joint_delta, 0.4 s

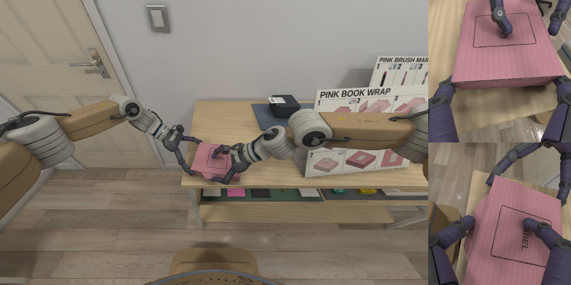R joints 91 30 -100 110 -34 -7 158, 404 -1 40, 17 69 -71, 97 1 25, 68, tips 0 -43 142, 0 41 143. L joints 83 21 -89 57 -59 39 121, 472 65 20, -15 -76 -63, -98 20 0, 126, tips 0 83 141, 0 -67 148. Torso joints 399. Base. Head 0 46. Camera 114 0 468, 69 0 -72, 0 -100 0

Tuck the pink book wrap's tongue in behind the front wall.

R511497510478484541516497t500502500i500500500 L499499499501500500499492t500492503i500522504 B500500500 E501500
